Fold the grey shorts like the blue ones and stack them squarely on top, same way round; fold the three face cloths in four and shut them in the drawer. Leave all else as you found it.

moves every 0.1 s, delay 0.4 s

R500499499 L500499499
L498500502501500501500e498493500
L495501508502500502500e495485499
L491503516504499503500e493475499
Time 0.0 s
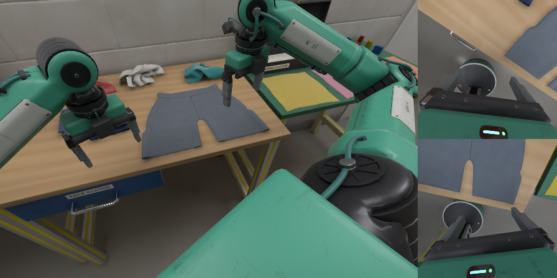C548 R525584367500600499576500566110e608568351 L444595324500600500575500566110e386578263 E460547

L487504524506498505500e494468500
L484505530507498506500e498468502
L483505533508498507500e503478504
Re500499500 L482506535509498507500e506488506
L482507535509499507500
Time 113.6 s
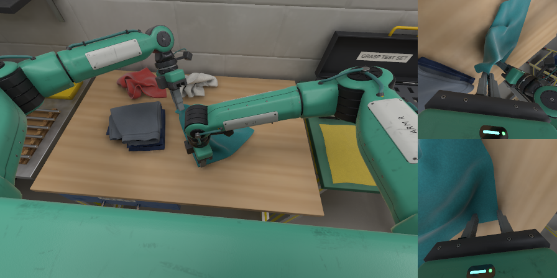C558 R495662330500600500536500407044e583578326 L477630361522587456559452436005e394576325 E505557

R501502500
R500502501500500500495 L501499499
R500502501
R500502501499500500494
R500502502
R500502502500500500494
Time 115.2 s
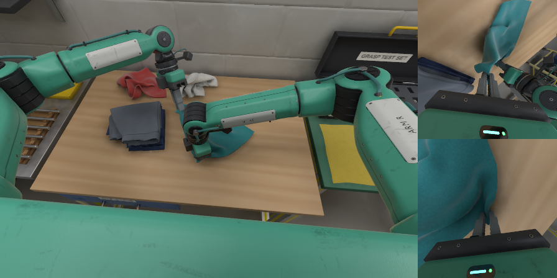C558 R494662332500600500537500407011e582578326 L477630361522587456559452436005e394576326 E505557

hold
hold
hold
hold
hold
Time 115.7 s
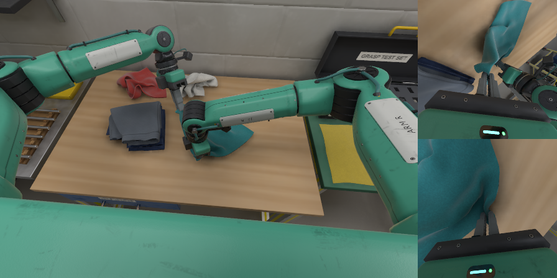C558 R494662334500600500537500407006e581578326 L477630361522587456559452436005e394576326 E505557

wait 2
R503498499500499500500 L501498500
R506492498500498500500 L502496502501500501500
R509484497500496500500 L503493503502499502500
R512477495500495500500 L504490503503498503500
R515474494500494500490 L505488503504498503500
R516472495500493500500 L506488502504498503500
R516472496500493500500 L506488501503498503500
R516472496500493500500 L505487501504498503500
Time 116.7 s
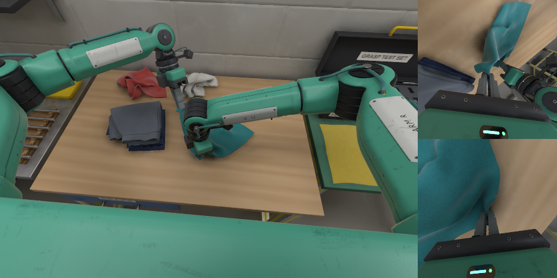C558 R496659333500600500540500408006e584575326 L478629362522588457561453436005e395575326 E505557

R516472495500492500500 L505486500504497503500
R517472495500492500500 L506486499504496503500
R517472496500492499500 L507485497504495503500
R518473496500491499500 L507484496504494502500
R519472496500490500500 L507484494504493502500
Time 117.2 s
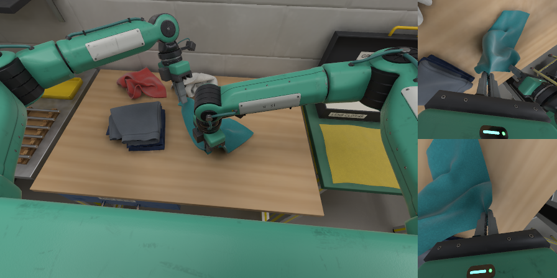C558 R503644331500600500550500414004e593566325 L480623364518591463566461435005e396571327 E505557

R519472496500491500500 L507483492505493502500
R520472496500491500500 L507481490505493502500e499487501
R520473496500490500500 L507481488504493502500e499485501
R520474496500490499500 L507482486504493502500e500487501
R519473496500491499500e518482489 L508482485504493503500e501490500
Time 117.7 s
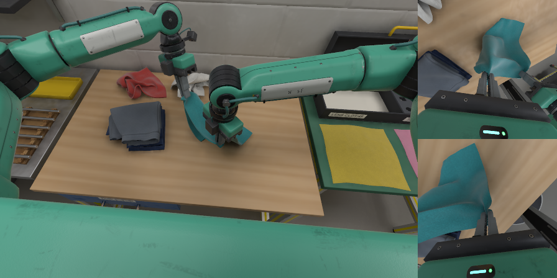C558 R512630330500600500563501423004e603557322 L483616362517594472574469440005e396566328 E505557

R519474496499491500500 L507482484504493503500
R519475496499491500500 L508482484504493502500
R519477496500490499500 L508484483504492502500
R518478495500490499500 L508484483504492502500
R517478493500489500500 L509484481504492503500
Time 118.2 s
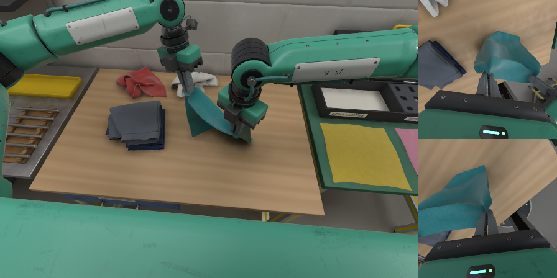C558 R522614328500600500575501434004e614547317 L487605356516597482582477448005e394559328 E505557

R517478492500489500500 L509484478503492504500
R518477490500488500500 L510484475502491505500
R518477489500488500500 L510484473502491505500
R517479486500488499500 L510485471502491505500
R515481485500488499500e514491486 L510486469502491505500e516481505
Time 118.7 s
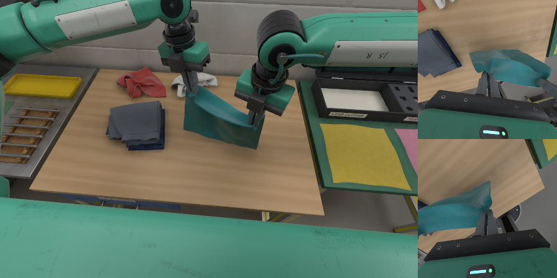C558 R532602327499600500586500449004e623541310 L491597348513599491590484458005e396553328 E505557

R513485484500489499500 L508488469502491505500
R511489483500489500500 L506491468502491505500
R508494483500490500500 L504496468502492504500
R506497482500492500500 L502498469501494502500
R504500479500494499500 L501500469500495501500
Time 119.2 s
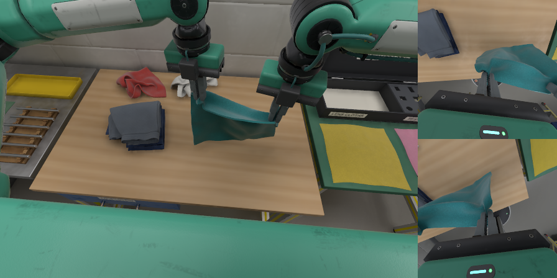C558 R541591321500600500595500469004e632537302 L497589334505600497596494473005e402545331 E505557

R502501476500494499500 L501500468500495500500
R501501475500495500500 L500501469500496500500
R501501476499496500500e505497495 L499501471500497500500
R500502481499497500500e502497497 L499501477500497500500
R499502487500498500500 L499501484
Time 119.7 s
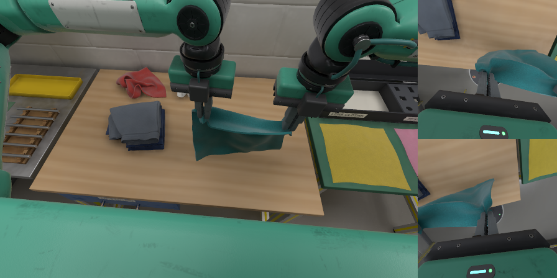C558 R545588312500600500599500484004e637536297 L499588318500600500599500486005e408539333 E505557

R498501492 L499501492499499500500
R499499497500499500500 L499500497
hold
hold
hold
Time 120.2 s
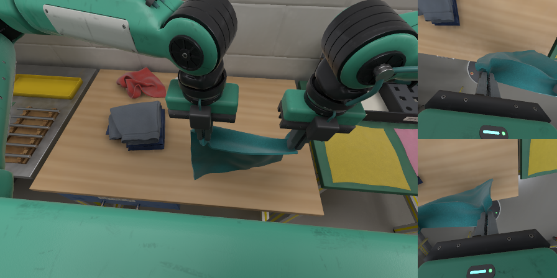C558 R546589301500600500600500491004e638536296 L499588305500600500600500491005e412537334 E505557

hold
hold
R497500499 L498500498
hold
hold
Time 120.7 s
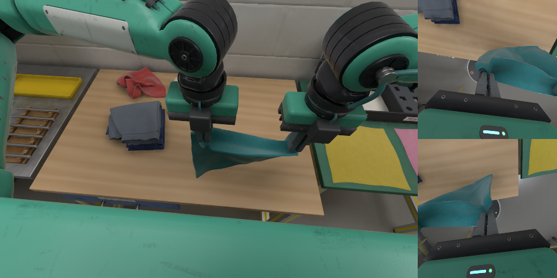C558 R546589301500600500600500492004e638536295 L499588305500600499600500491005e412537334 E505557

hold
hold
hold
hold
hold
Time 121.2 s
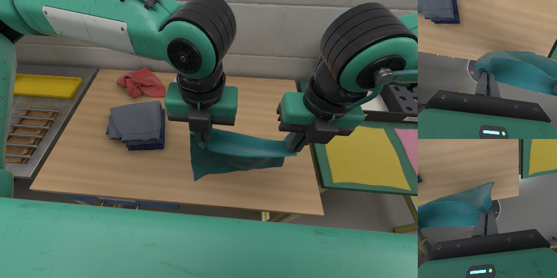C558 R545590301500600500600500492004e638536296 L499589304500600500600500491005e412537334 E505557

hold
hold
hold
hold
hold
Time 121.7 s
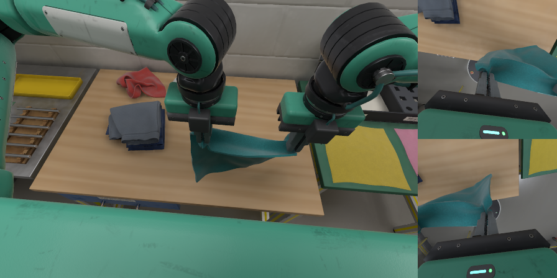C558 R545590301500600500600500492004e638536296 L499589304500600500600500491005e412537334 E505557

hold
hold
hold
hold
hold
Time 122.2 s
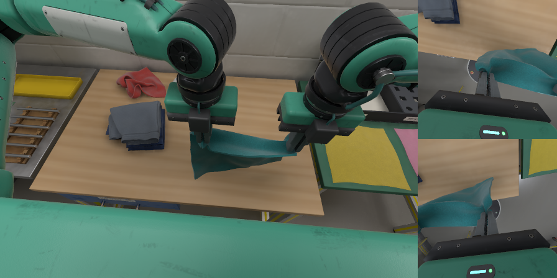C558 R545590301500600500600500492004e638536296 L499589304500600500600500491005e412537334 E505557

hold
hold
hold
hold
hold
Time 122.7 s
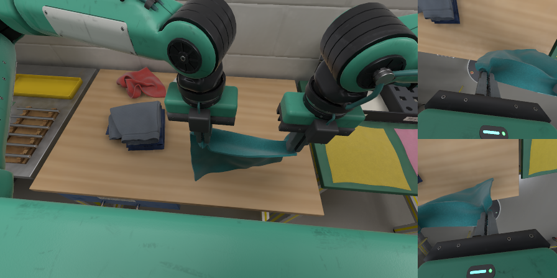C558 R545590301500600500600500492004e638536296 L499589304500600500600500491005e412537334 E505557

hold
hold
hold
hold
hold
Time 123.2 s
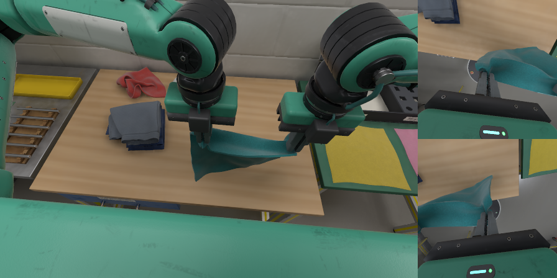C558 R545590301500600500600500492004e638536296 L499589304500600500600500491005e412537334 E505557

hold
hold
hold
hold
hold
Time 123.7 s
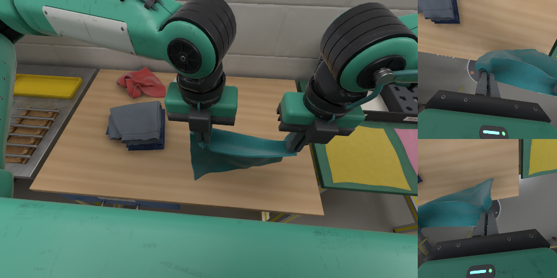C558 R545590301500600500600500492004e638536296 L499589304500600500600500491005e412537334 E505557

hold
hold
hold
hold
hold
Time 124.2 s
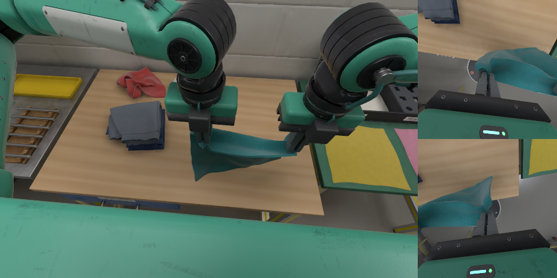C558 R545590301500600500600500492004e638536296 L499589304500600500600500491005e412537334 E505557

hold
R499502493 L499503494
R499506488 L498508489
R499511484 L497513484501499500500
R499513485 L497516483
R499509490 L498519487
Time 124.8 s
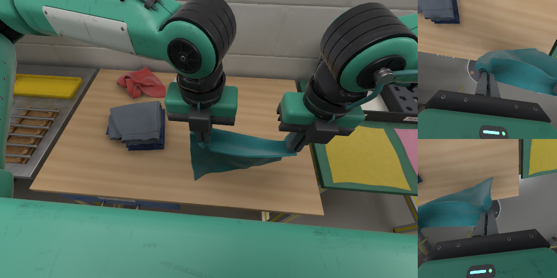C558 R545590301500600500600500492004e638536296 L499589304500600500600500491005e412537334 E505557

L498519493
L498512497
hold
hold
hold
